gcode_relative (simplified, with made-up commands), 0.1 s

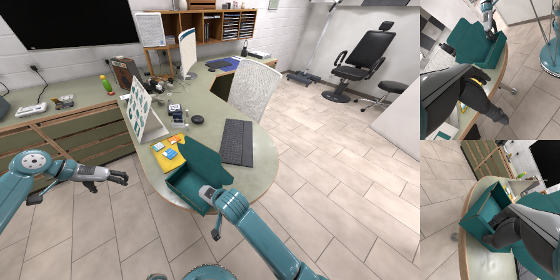R 387 -1 795, 18 -16 -97, 66 75 0, 4, tips 15 36 124, 22 54 125, 5 56 126. L 406 391 870, 8 3 -100, -34 94 0, 92, tips 15 7 125, 21 -100 125, 4 -100 125. Base. Camera 147 1 1376, 72 1 -70, 1 -100 0

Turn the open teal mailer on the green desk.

T1 G91 G1 X-1.0 Y5.3 Z0.2 A0.0 B0.2 C-1.8 S0.0
T2 G91 G1 X0.0 Y0.0 Z0.0 A0.0 B0.0 C0.0 S91.8
